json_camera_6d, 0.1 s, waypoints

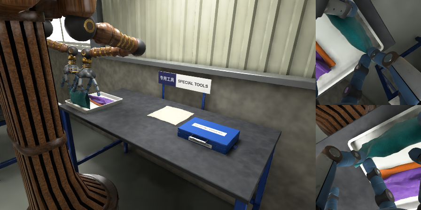R -536 -95 1448, -9 98 17, 37 -12 92, 0, tips 0 -20 177, 115 0 177, 0 -2 177, -116 0 177. L -693 -144 1558, -11 98 18, -48 11 -87, 0, tips 0 12 183, 116 0 177, 0 -6 182, -116 0 177. Base. Camera 579, 1 -93 -36
{"right": {"position": [-0.536, -0.095, 1.448], "rotation": [-0.924, -0.146, 0.353, 0.371, -0.122, 0.920], "gripper": 0.000, "thumb": [0.000, -0.020, 0.177], "index": [0.115, 0.000, 0.177], "middle": [0.000, -0.002, 0.177], "ring": [-0.116, 0.000, 0.177]}, "left": {"position": [-0.693, -0.144, 1.558], "rotation": [0.872, 0.179, -0.456, -0.477, 0.105, -0.872], "gripper": 0.000, "thumb": [0.000, 0.012, 0.183], "index": [0.116, 0.000, 0.177], "middle": [0.000, -0.006, 0.182], "ring": [-0.116, 0.000, 0.177]}, "base": [0.000, 0.000, 0.000]}

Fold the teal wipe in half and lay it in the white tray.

{"right": {"position": [-0.542, -0.089, 1.443], "rotation": [-0.924, -0.145, 0.354, 0.371, -0.122, 0.920], "gripper": 0.000, "thumb": [0.000, 0.003, 0.163], "index": [0.116, 0.000, 0.177], "middle": [0.000, -0.034, 0.151], "ring": [-0.116, 0.000, 0.176]}, "left": {"position": [-0.698, -0.137, 1.553], "rotation": [0.872, 0.179, -0.456, -0.477, 0.105, -0.872], "gripper": 0.000, "thumb": [0.000, -0.024, 0.159], "index": [0.116, 0.000, 0.177], "middle": [0.000, 0.038, 0.150], "ring": [-0.116, 0.000, 0.177]}, "base": [0.000, 0.000, 0.000]}
